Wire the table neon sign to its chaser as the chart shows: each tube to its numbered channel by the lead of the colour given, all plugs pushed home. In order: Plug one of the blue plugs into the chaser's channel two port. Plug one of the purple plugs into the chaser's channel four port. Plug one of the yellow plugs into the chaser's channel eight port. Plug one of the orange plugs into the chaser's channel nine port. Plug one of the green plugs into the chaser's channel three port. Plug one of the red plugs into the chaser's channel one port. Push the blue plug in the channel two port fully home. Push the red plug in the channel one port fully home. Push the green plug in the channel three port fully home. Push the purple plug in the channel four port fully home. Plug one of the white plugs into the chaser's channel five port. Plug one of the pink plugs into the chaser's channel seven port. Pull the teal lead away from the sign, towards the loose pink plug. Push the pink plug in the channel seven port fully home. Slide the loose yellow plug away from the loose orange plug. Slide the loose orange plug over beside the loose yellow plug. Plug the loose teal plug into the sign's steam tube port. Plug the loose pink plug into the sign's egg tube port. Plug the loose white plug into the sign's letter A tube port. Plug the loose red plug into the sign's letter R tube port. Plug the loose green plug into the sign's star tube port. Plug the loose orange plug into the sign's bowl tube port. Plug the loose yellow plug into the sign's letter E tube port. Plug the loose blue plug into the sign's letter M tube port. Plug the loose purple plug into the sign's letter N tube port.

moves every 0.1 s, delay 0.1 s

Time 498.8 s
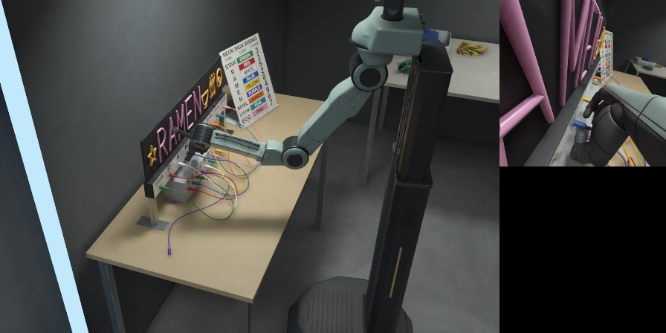C536 R443825716460590517532497595018t522530629i523581631m508554585r487549577e544791670

Ri500499500m500499502
R500498500
R500495500
R502492499
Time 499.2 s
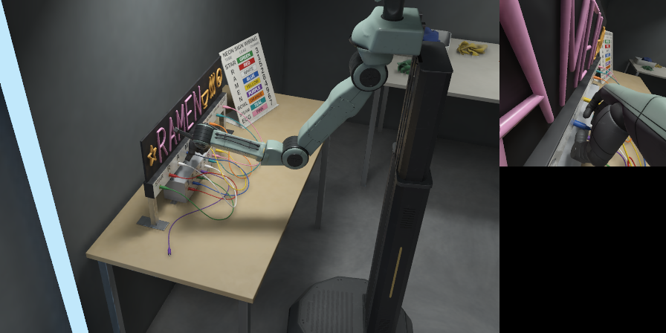C536 R443825716460590517532497595016t522532629i523581631m508552589r487549579e544791670

R504488499
R507486495500499500500
R510487489500497500500
R509490479500494500500
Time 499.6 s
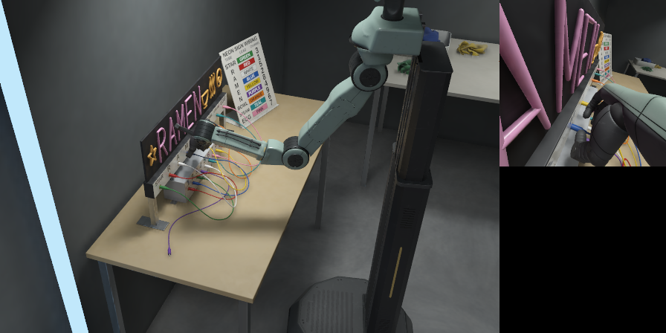C536 R445820715460590516532497595016t522532629i523580631m508552589r487549579e545791670

R504493469500490500500
R499497460500487500500
R494499455500485501500
R492501454500484501500
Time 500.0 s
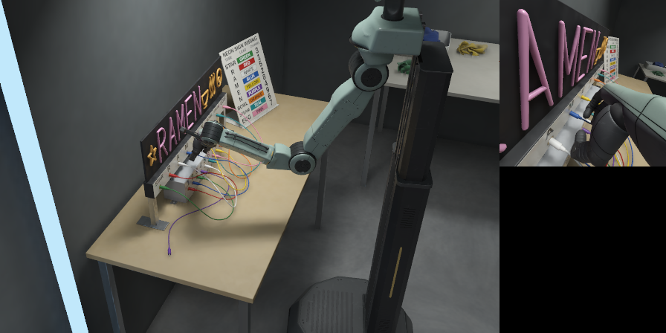C536 R447816702458590511518497598015t522532629i523580631m508552589r487549579e551795666

R491501454500483501500
R491500453500483501500
R491500453499483501500
R491500453499483501500
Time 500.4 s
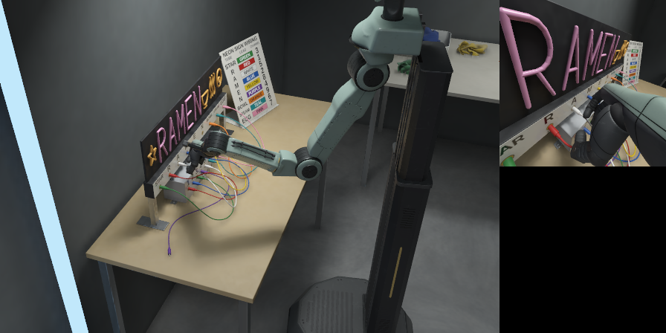C536 R443816681455590500493496600015t522532629i523580631m508552589r487549579e555797661

R491500453499483501500
R491500454499483501500
R491501454499483501500
R491503455499483501500
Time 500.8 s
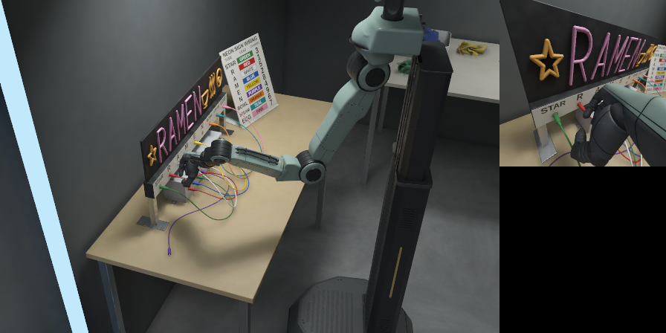C536 R439817659456589488468496595015t522532629i523580631m508552589r487549579e557797657

R491508457499483501500
R492517461499483501500
R493527468499483501500
R494536474499482501500
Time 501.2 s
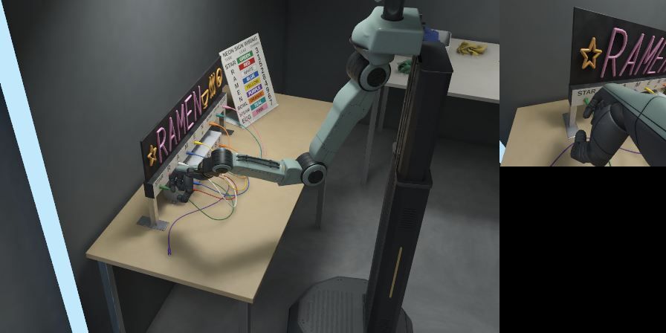C536 R435821639460589477445496583015t522532629i523580631m508552589r487549579e557797654

R495544478498482501500
R495548482498483501500
R495548484498484501500
R496544486499487501500
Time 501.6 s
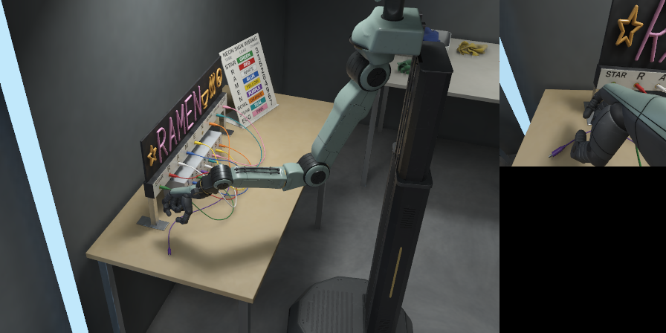C536 R433839628467588466424497565015t522532629i523580631m508552589r487549579e560799655

R496537489499491501500
R496526492499495501500
R497516496
R499508498
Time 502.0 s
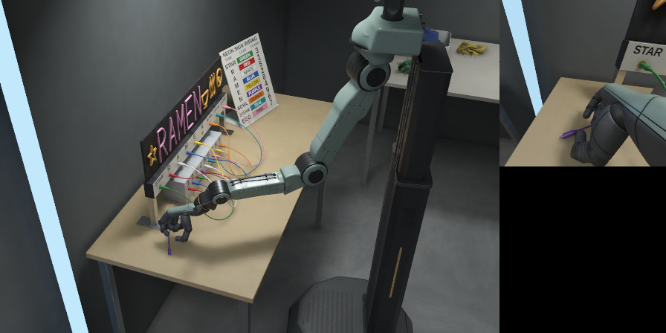C536 R431855622472588461415497553015t522532629i523580631m508552589r487549579e558798655

R500503500
hold
hold
R500500500
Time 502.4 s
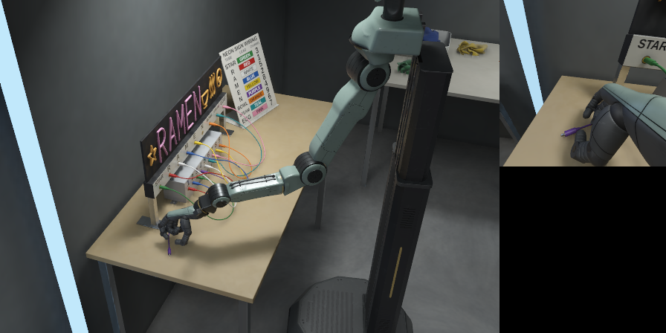C536 R431857621472587460415497553015t522532629i523580631m508552589r487549579e557797655

hold
R499502498
R497504496
R496507493
R495510491
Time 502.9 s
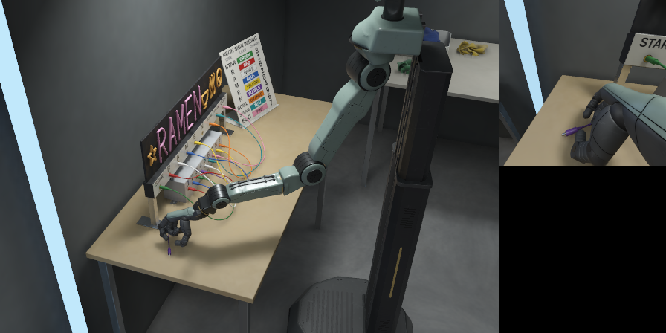C536 R431858621472587460415497553015t522532629i523580631m508552589r487549579e556797654

R495511491
R496510493
R498509496
R500509499
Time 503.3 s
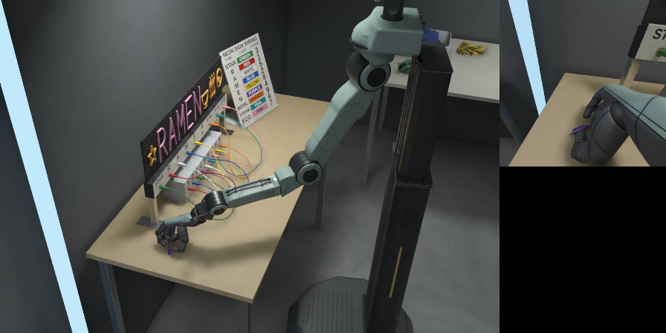C536 R428863617472587460415497553015t522532629i523580631m508552589r487549579e552794652

R500506500
R500503500
hold
hold
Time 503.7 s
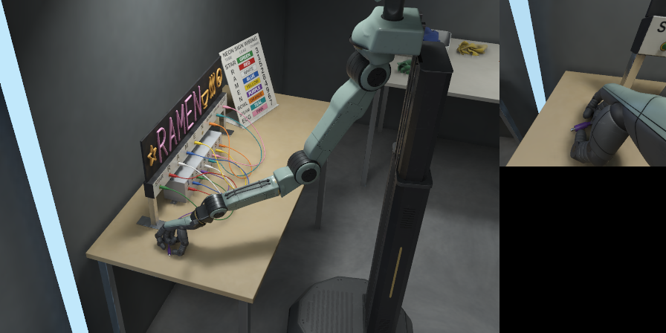C536 R428865616472587460415497553015t522532629i523580631m508552589r487549579e551794651

R500502500t500503500i500496500
Rt500504500i501495500
Rt500504500i501495500
Rt500503500i501495500
Ri500495500
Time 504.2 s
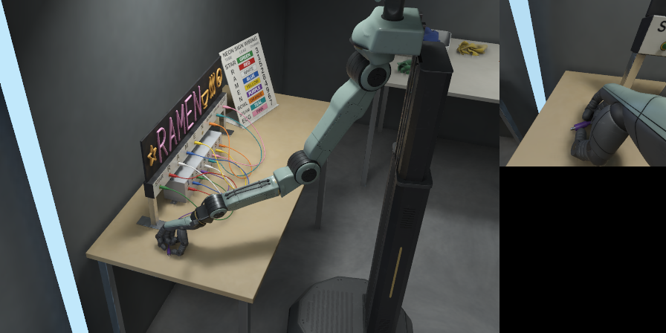C536 R428865616472587460415497553010t523535628i524576631m508552589r487549579e551794651

Rt499502500i500495500
Rt499503500i500495500
Rt499503500i500495500
Rt499499500i500499499
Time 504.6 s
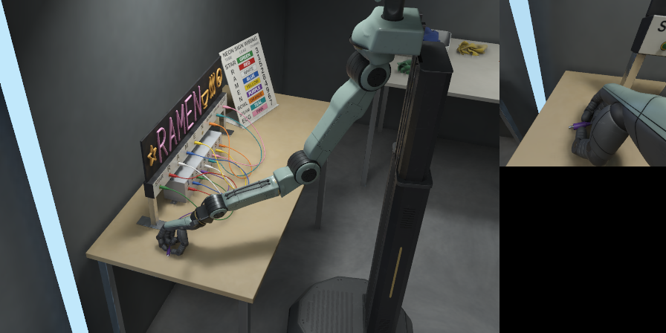C536 R428865616472587460415497553005t523537628i524570631m508552589r487549579e551794651

Rt500502499i501497498
Rt500506498i501494497m500500496r500500497
Rt500508498i501492497
Rm500500496r500500496
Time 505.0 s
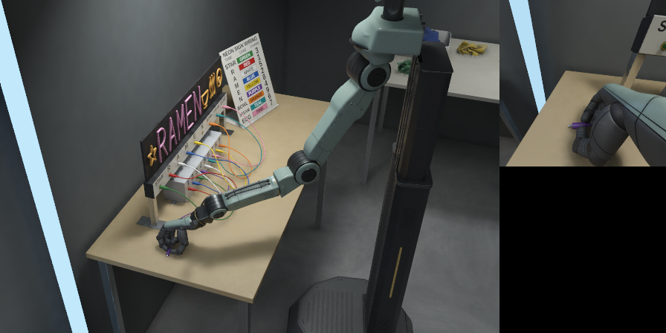C536 R428865616472587460415497553002t523539628i525567630m508552588r487549579e551794651

Rt500507497i501493497m500500496r500500497
Rt500507497m500500496r500500497
Rm500500496r500500497
Rm500500496r500501497
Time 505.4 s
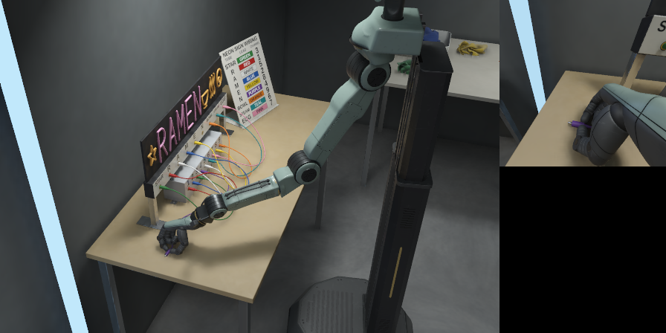C536 R428865617472587460415497553000t523541628i525566630m508552583r487549574e551794651

R501500500t500507497i501493497m500500496r500501497
R501497500m500500497r500501497
R505493499500501500500m500501497r500501497
R512489498500503500500t500504498i501496498
